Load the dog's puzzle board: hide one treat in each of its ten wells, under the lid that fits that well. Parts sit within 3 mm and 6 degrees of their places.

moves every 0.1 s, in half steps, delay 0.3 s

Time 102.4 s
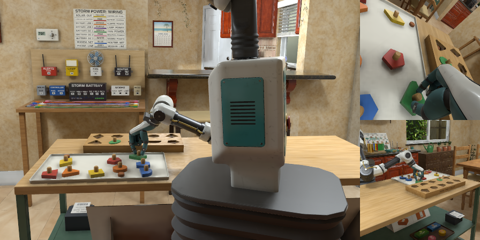C512 R462606596500600500409500541006t515531624i515561626m507543574r490540566l479539559e557585566

R501478498t502513496i502488495m500500497r500500497l501500497
R502458501502502501500t502514495i502487495
R506438507502508501500t501514496m500500497r500500497l501501497
R513428521499518502500m500500497r500500497l501501497
R522426540500530500500m500500497
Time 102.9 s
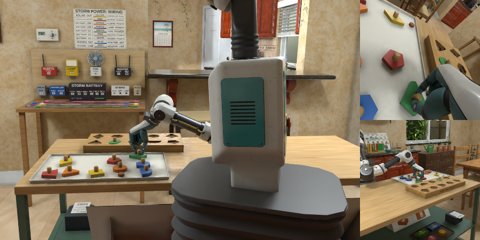C512 R462604596500600500409500541004t515532624i516558625m507543572r490540564l479539558e557583567

R534442560500544500500m500500497r500500497l500500498
R543462574500556500500
R549482586500564500500t502513496m500500497r500501497l500500498
R549492590500566500500
R549496590500566500500m500500497l500501498
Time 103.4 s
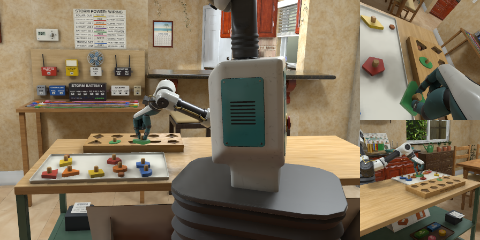C512 R467589605500600500421500561003t515533624i516558625m507544568r490540560l479540554e562570577

R549496590501566498500
R550496588501566498500m500501498r500501499l500501499
R550496588503566499500
R552496589503568499500
R552498589501566498500r499501499l500501500
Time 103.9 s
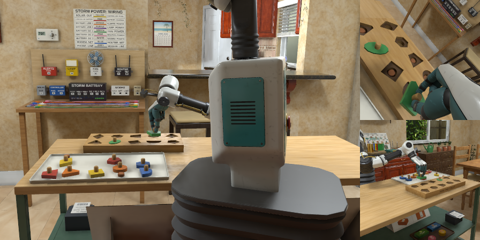C512 R479588627500600499465501594003t515533624i516558625m507544564r490541557l479541551e560567579

R546500582501562498500
R540506571501554498500
R530510554503542499500
R522510535503530499500
R514508519503518499500
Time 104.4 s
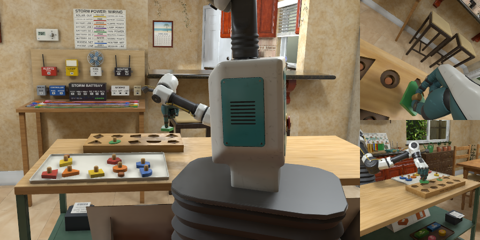C512 R491588649500600499519501598004t515533624i516558625m507545563r490542556l478542551e544570577

hold
hold
hold
hold
hold
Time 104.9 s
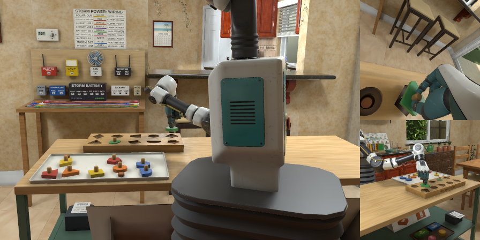C512 R495591656500600500537500593004t515533624i516558625m507545563r490542556l478542551e539570577

R501512498500502500500
R503526499500504500500
R503530499500504500500
R503522499
R501512498500502500500
R502508496
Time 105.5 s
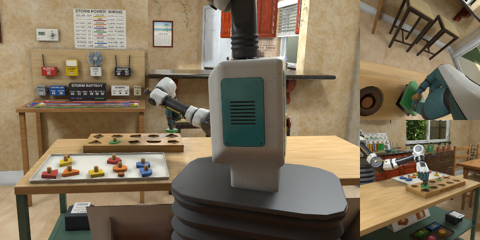C512 R495595656500600500538500592004t515533624i516558625m507545563r490542556l478542551e539571576

R502504496
R502506496
R501510498
R501512498
R502508496
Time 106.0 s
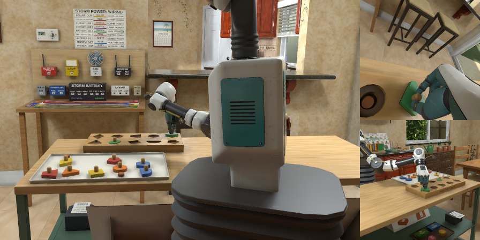C512 R495599656500600500539500592004t515533624i516558625m507545563r490542556l478542551e538572575

hold
hold
hold
Rt501507498i501494498
R502496496t500501500i500500501
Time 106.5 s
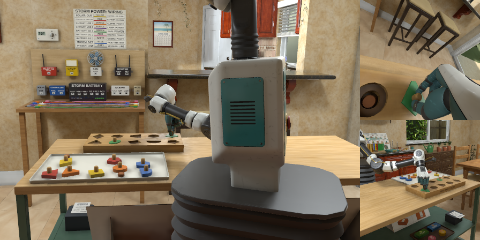C512 R495601656500600500539500592005t515532624i516559625m507545563r490542556l478542551e538573575

Rt500498500i500502500
R501494498t500496500i500504500
R501486498t500493500i499508499m500500502r500499502l500499501
R500472496t500493500i499509499m500497504r501497503l500500503
R496456490502496501500t500497500i499505500m499499507r500499506l500499503
R484450480502492501500m499500506r500499504l501498506
R467462465500484500500m500500503r500500503
R446480447500476500500m500500502r500500502l500500503
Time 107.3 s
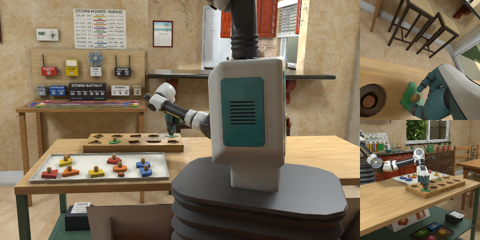C512 R495597656500600500539500592016t515525624i515568625m507542567r490540559l478541553e538572575

R425494425500464500500m500500502r500500502l500500502
R411498413500458500500m500500502r500500502
R406496404500454500500m500500502r500500502
R407496402497454501500m500500502r500500502
R408496403499454502500m500501502
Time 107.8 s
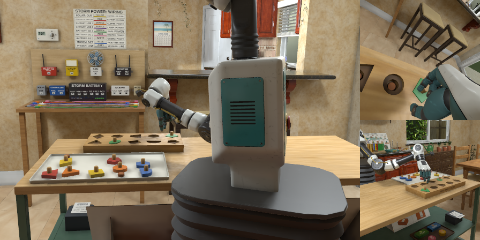C512 R480592643500600501517499599015t515525624i515569625m506543572r490540564l478540559e534576571

R408496403499454502500
R410496399500454500500
R411496397500454500500
R414498395500454500500
R417496393500454500500
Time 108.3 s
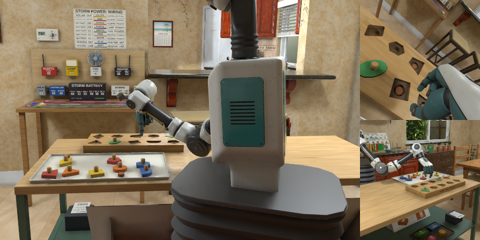C512 R457592619500600500478500598016t515525624i515569625m507543574r490540566l478539559e522585558

R417496392500452500500
R418496390499452502500
R423496390499454502500
R423498388499454502500
R425496388500454500500
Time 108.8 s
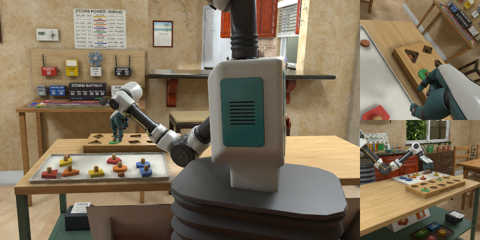C512 R436592594500600501442500581016t515525624i515569625m507543574r490540566l478539559e508588540

R427498385500454500500
R430496384500454500500
R431498384497454501500
R440508399499460502500
R451520414500466500500
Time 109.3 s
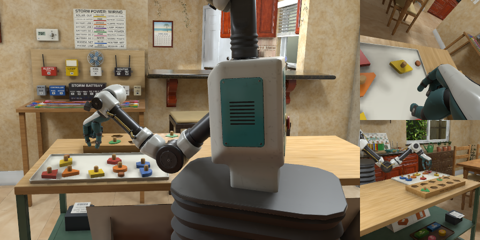C512 R418593567500600501415500553016t515525624i515569625m507543574r490540566l478539559e497586521

R465528438500476500500
R477526458499484502500
R490518478499492502500
hold
hold
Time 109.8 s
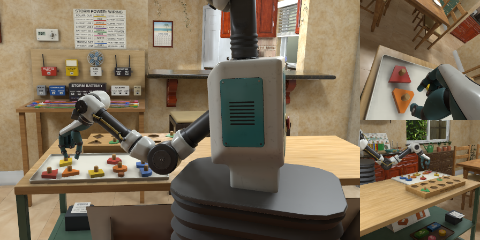C512 R406597549500600500405500530016t515525624i515569625m507543574r490540566l478539559e493584510

hold
R501514498
R501530498
R501538498
R503526499t500504500i500495500
R501516498
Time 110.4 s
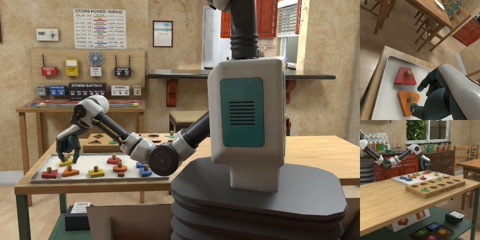C512 R406602548500600500404500528016t515525624i515569625m507543574r490540566l478539559e494585510

R501506498t500504500i500495500
Rt500503500i501495500
Rt500503500i501495500
Rt500503500i501495500
Rt500503500i500495500
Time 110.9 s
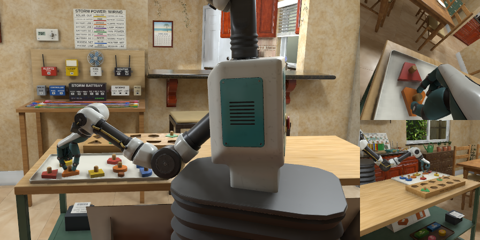C512 R406606548500600500404500528008t515530624i515563625m507543574r490540566l478539559e495587510

Rt500501500i500498499
R501490498t501505499i501494498m500500498r500500499l501500499
R501478498t501510497i502490496m500500497r500500497l501500497
R501458503m500500497
R504438512500502500500t500511497i501490497m500500497r500500497
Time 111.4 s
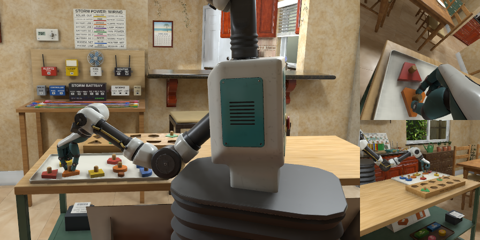C512 R406606548500600500404500528005t515531624i516559625m507544574r490540566l478539559e495587510

R503428534500508500500i501490497m500500497r500500497l501500498
R505426561500512500500t501511497m500500497l501501498
R506440589500518500500i502489496m500500497r500500497l500500498
R509462612500522500500t502512496m500500497l500500498
R510482626500524500500m500500497r500501497l500500498
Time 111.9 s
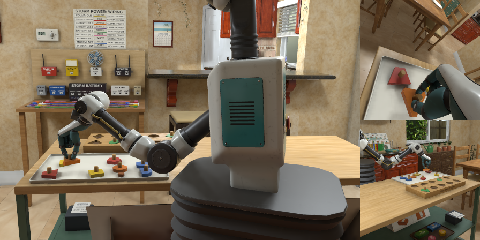C512 R406593554500600500405500533004t515532624i516558625m507544569r490540561l479540555e491582515

R512492633500524500500i502489496m500500497l500501498
R510494632500526500500t501513496i502487496m500500497
R512496633502526501500t501514496i502487495m500501498r500501499l500501499
R510494632502526501500m500501498l500501499
R512496633502526501500r499501499
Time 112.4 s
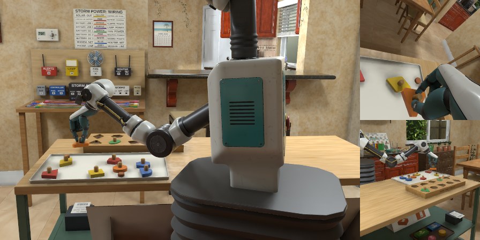C512 R408589584500600499414501550003t515533624i516558625m507544564r490541558l479541552e490574535

R509498623502524501500t502514496r499501499
R507504607502522501500
R505508580502516501500
R505508554502512501500
R505506528
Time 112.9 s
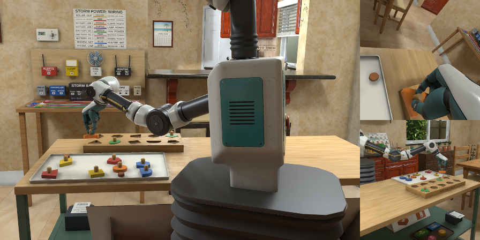C512 R410589616500600499426501567004t515533624i516558625m507545562r490542556l478542551e489558550

R502502510
hold
hold
R502494494502500501500
hold
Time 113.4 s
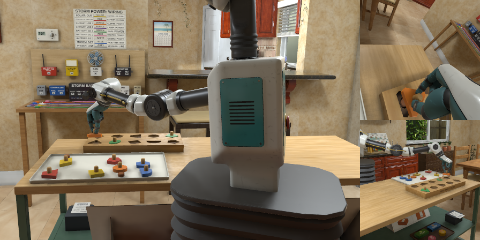C512 R411591624500600499429500571004t515533624i516558625m507545562r490542556l478542551e487550553

hold
R502512496500504500500
R501526498500506500500
R502530496500506500500
R502520496
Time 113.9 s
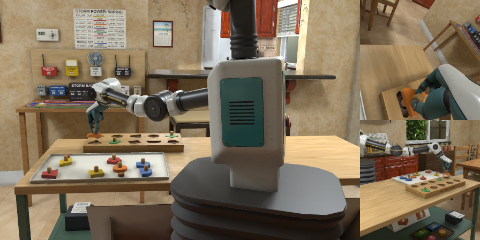C512 R411592624500600500430500571004t515533624i516558625m507545562r490542556l478542551e487550553

R503512497
R503506497
R503504497
R504506495
R504508495
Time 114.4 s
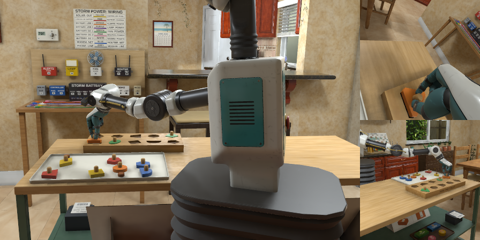C512 R410598624500600500432500573004t515533624i516558625m507545562r490542556l478542551e487550552

R504514495
hold
Rt503515495i502489496r500501499
hold
hold
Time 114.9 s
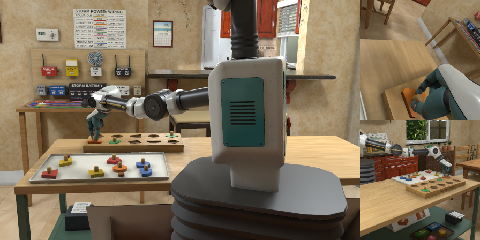C512 R411600624499600500432500573004t515532624i516557625m507545562r490542556l478542551e487550552

Rt502511497i501491497
R503494497t500504499i500497499
Rt500499500i500501500
R503492497t500497500i500503500
R504482495t500495500i500505500
R504470495t500493500i499509500m500499505r500498504l500498504
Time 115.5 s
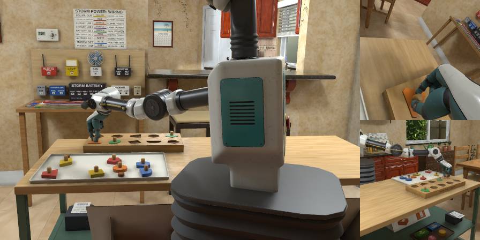C512 R410601624500600500432500573006t515531624i516559625m507545562r490543556l478542551e487549552

R506458492500496500500t500496500i499507500m500499504r500499504l500499503
R510454487500490500500m500498508r500498507l501498506
R517464475500480500500m499499507
R525482465500468500500m499500506r500500504l500500503
R533494453500454500500r500500502l500500502
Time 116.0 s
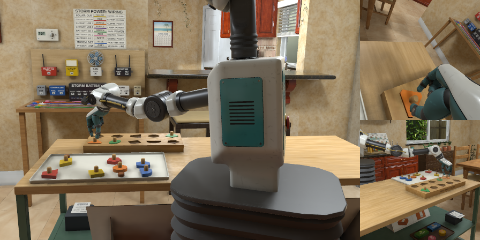C512 R411594623500600500430500571016t515525624i515568625m507543567r490541560l478540555e488552553

R538496446500444500500m500501502r500500502l500500502
R540496441500440500500
R540496441498438499500r500500501
R538496440498438499500r500500501
R540496441498438499500
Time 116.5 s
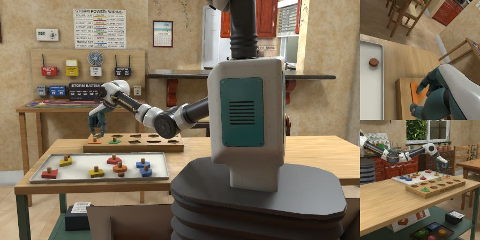C512 R418592613500600501409499541016t515525624i515568625m506543574r490540565l478539559e499568555

R540498441498438499500
R540496441498438499500
R539496443498440499500
R538496440497440501500
R539498443497440501500
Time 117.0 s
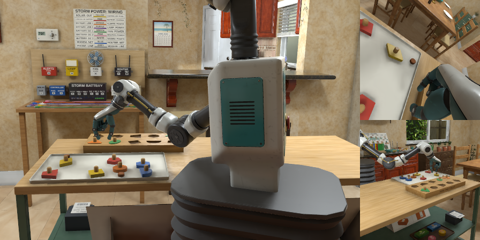C512 R427592599500600501400500491016t515525624i515568625m506544574r490540566l478539559e509575559

R537498442498440499500
R534508449498448499500
R527520455498456499500
R522528468498468499500
R514526478498478499500
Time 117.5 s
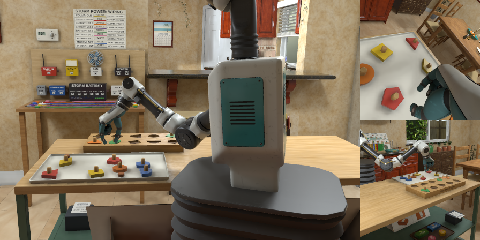C512 R436593586500600501417500445016t515525624i515568625m506544574r490540566l478539559e515577561

R507516488500488500500
hold
R501498498500500500500
R501496498
hold
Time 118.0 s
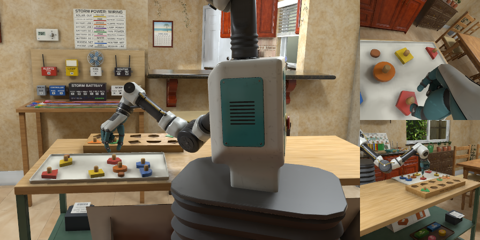C512 R439599581500600500428500431016t515525624i515568625m506544574r490540566l478539559e516579560

R503506499
R503522499
R503534499
R501530498
R501520498t500505500i500496500
R501510498
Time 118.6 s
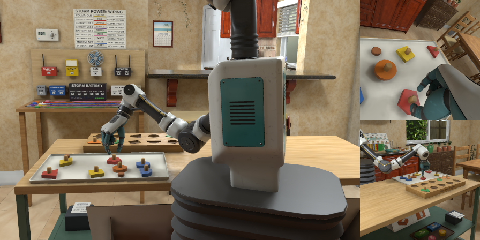C512 R439603581500600500427500431016t515525624i515568625m506544574r490540566l478539559e517581559

R501502498
Rt500504500i500496500
hold
R502496496t500503500i500496500
Rt500504500i500496500
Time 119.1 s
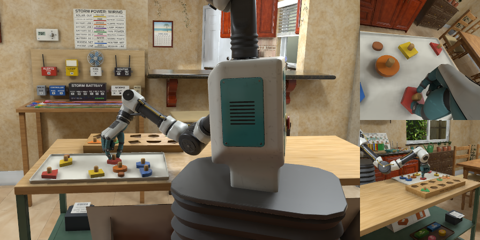C512 R439606581500600500427500431009t515530624i516564625m506544574r490540566l478539559e518581559

R502494496i500496500
R501484498t500502499i500498499
R503470499t500507497i501493497m500500498r500500498l501500499
R508448506t501513496i502488496m500500497r500500497l501500497
R521432513t501514496i502487496
R540424530t501513496i502488496m500500497r500500497l501500497
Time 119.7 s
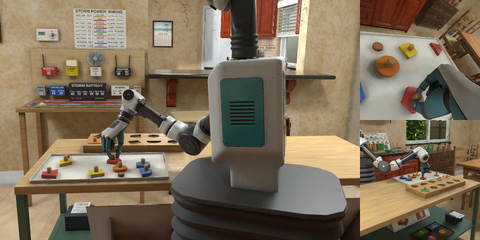C512 R439605581500600500427500431005t515533624i515561625m506544574r490540566l478539559e517581559

R559430546i502487496m500500497r500500497l501500498
R579452566m500500497l501500498
R595474579m500500497r500500497l500500498
R603490585500498500500
R603494585i502487495m500500497r500501497l500500498
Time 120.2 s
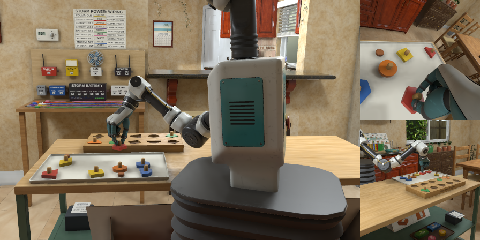C512 R448590588500600500427500431003t515534624i516560625m506544570r490540561l479539555e526573570

R601496584
R601496584m500500497r500501498l500501498
R601496584
R601496584t501513496m500501497r500501499
R592502575
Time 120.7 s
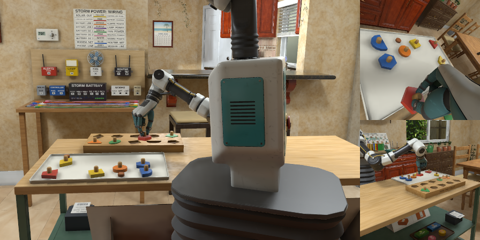C512 R472588609500600500428500431003t515534624i516559625m506544566r490541558l479539553e550560583

R577506560498498499500i502488496r499501499l500501499
R554510542
R537508526
R518504510
R508500501503500499500
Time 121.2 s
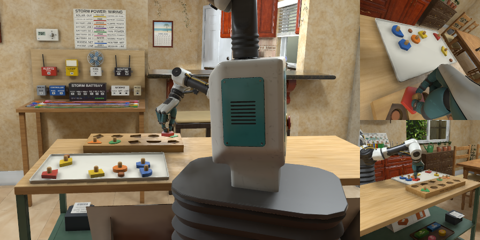C512 R494590627499600499428499430004t515534624i516559625m506545562r490542556l478541551e559550586

hold
hold
hold
R502512496
R502526496
